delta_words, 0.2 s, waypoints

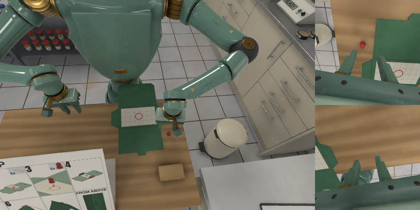R -306 623 351, 7 100 2, -99 7 -14, 35. L 94 656 309, 0 100 1, -100 0 4, 50. Base. Camera 727, 7 84 54, 100 -8 0

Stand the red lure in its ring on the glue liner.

R right 0 L right 12 down 9 near 7 ccw 7 close 2 B500500500
